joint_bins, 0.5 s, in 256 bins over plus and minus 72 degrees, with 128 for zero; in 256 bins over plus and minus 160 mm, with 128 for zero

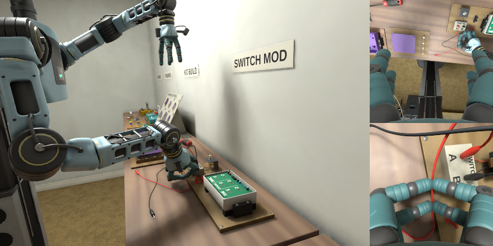R joints 1 30 -18 99 46 -61 28, 476 -186 23, 37 41 -84, 92 -28 27, 0, tips 19 -5 112, 19 7 112, -19 7 111, -19 -6 112. L joints 119 2 -102 55 -60 98 -38, 519 -5 436, 0 0 -100, 0 -100 0, 112, tips 19 66 131, 19 -66 131, -19 -66 131, -19 66 131. Torso joints 826. Base. Camera 235 -852 361, 35 91 -21, 92 -37 -7

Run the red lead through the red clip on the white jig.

128 130 129 131 129 126 129 0 128 137 118 128 115 112 128 116 113 128 141 111 128 128 128 128 128 128 128 255 128 128 128 128 128 128 128 128 128 128 128 128 128 128 128 128
